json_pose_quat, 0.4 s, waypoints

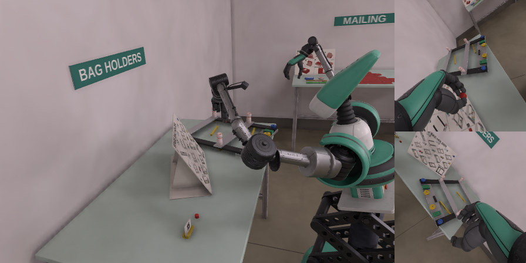R 475 -522 355, 0 1 -100, 83 56 1, 45, tips 15 17 124, 21 76 125, 4 76 125, -13 77 122, -28 79 109. L 567 162 310, -1 0 -100, -49 87 0, 9, tips 15 -34 124, 24 -58 125, 6 -58 125, -10 -42 56, -22 -42 51. Base. Camera -30 1179 753, 55 -74 -39, -82 -57 -8
{"right": {"position": [0.475, -0.522, 0.355], "rotation": [0.001, -0.467, -0.884, -0.003], "gripper": 0.045, "thumb": [0.015, 0.017, 0.124], "index": [0.021, 0.076, 0.125], "middle": [0.004, 0.076, 0.125], "ring": [-0.013, 0.077, 0.122], "little": [-0.028, 0.079, 0.109]}, "left": {"position": [0.567, 0.162, 0.310], "rotation": [0.003, 0.256, -0.967, 0.000], "gripper": 0.009, "thumb": [0.015, -0.034, 0.124], "index": [0.024, -0.058, 0.125], "middle": [0.006, -0.058, 0.125], "ring": [-0.010, -0.042, 0.056], "little": [-0.022, -0.042, 0.051]}, "base": [0.000, 0.000, 0.000]}

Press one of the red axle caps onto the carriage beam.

{"left": {"position": [0.566, 0.008, 0.309], "rotation": [0.000, 0.255, -0.967, 0.001], "gripper": 0.000, "thumb": [0.016, -0.044, 0.121], "index": [0.023, -0.053, 0.123], "middle": [0.006, -0.053, 0.123], "ring": [-0.011, -0.043, 0.055]}}
